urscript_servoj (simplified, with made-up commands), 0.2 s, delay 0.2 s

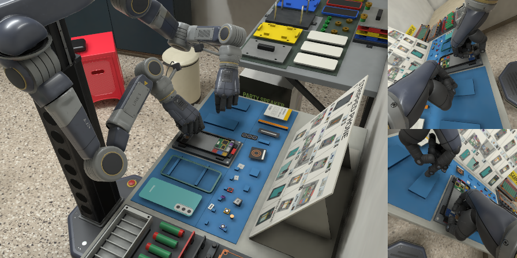R joints 1 36 -80 108 -1 -109 83, 350 53 19, 0 1 -100, 100 -7 0, 5, tips 17 33 106, 18 62 108, 7 44 72, -9 41 64, -22 40 56. L joints 67 43 -75 104 77 -84 -42, 406 160 49, -6 -8 -99, -35 94 -6, 0, tips 21 -44 80, 17 -48 125, 6 -43 74, -10 -40 66, -22 -39 60. Torso joints 586. Base. Camera 798 -706 834, -36 64 -67, 89 46 -5
right: servoj([0.0191, 0.6352, -1.4008, 1.8784, -0.0187, -1.8974, 1.4413])
right: rq_move(242)
right: set_thumb([0.017, 0.033, 0.106])
right: set_index([0.018, 0.062, 0.108])
right: set_middle([0.007, 0.044, 0.072])
right: set_ring([-0.009, 0.041, 0.064])
right: set_little([-0.022, 0.040, 0.056])
left: servoj([1.1760, 0.7584, -1.3169, 1.8166, 1.3406, -1.4723, -0.7336])
left: rq_move(255)
left: set_thumb([0.021, -0.044, 0.080])
left: set_index([0.017, -0.048, 0.125])
left: set_middle([0.006, -0.043, 0.074])
left: set_ring([-0.010, -0.040, 0.066])
left: set_little([-0.022, -0.039, 0.060])
set_torso([0.586])
set_base([0.000, 0.000, 0.0000])

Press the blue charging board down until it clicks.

right: servoj([0.2969, 0.6738, -1.5115, 2.0257, 0.1104, -1.7103, 1.1585])
right: set_middle([0.007, 0.044, 0.074])
right: set_ring([-0.009, 0.041, 0.066])
right: set_little([-0.022, 0.040, 0.059])
left: servoj([1.1404, 0.6883, -1.3931, 1.9279, 1.2232, -1.4335, -0.5964])
set_base([0.000, 0.000, -0.0002])
